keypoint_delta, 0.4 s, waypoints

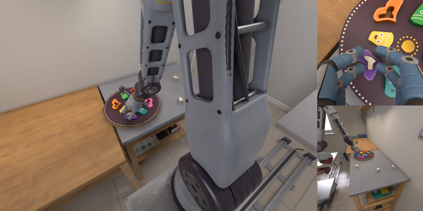R -154 462 403, -48 86 18, 33 -1 94, 19, tips 18 -18 146, 18 17 147, -18 18 147, -18 -18 147. Camera 517, 0 72 70, 100 0 0

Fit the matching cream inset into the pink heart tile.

R517478514493496508504493522t500496500i500505500m500504500r500497500
